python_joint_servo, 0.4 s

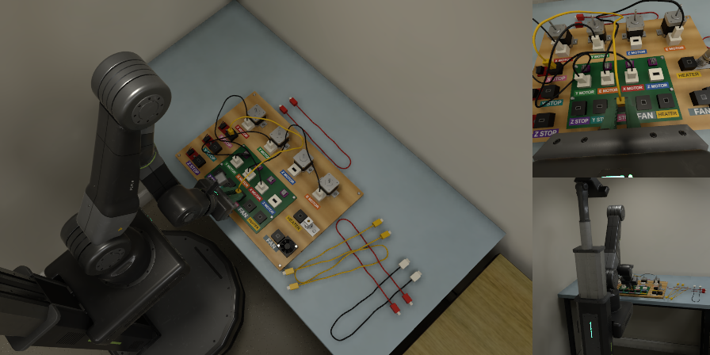R joints 1 42 140 -1 -40 0, 389 -70 52, 62 0 -78, -1 -100 -1, 13. Torso joints 431. Base. Camera 230 -498 1237, 20 32 -93, 74 -67 -7
arm.servo_j([0.018, 0.728, 2.437, -0.011, -0.697, 0.008])
arm.gripper.move(0.013)
torso.move(0.431)
base.move(0.000, 0.000, 0.000)

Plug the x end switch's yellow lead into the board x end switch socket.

arm.servo_j([0.017, 0.786, 2.431, -0.009, -0.742, 0.003])
arm.gripper.move(0.000)
